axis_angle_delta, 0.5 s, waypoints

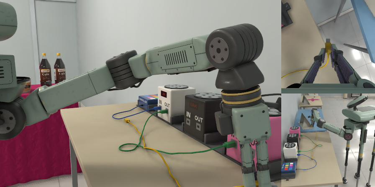R 452 -603 100, 15 -15 -98, -73 -68 0, 16. Base. Camera 8 -753 340, 70 69 -18, 71 -71 0

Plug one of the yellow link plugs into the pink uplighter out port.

position: 12.7 11.2 -2.2; rotation: -0.13 -0.17 0.98 23.7; gripper: 0.0
base: 0.0 0.0 0.0
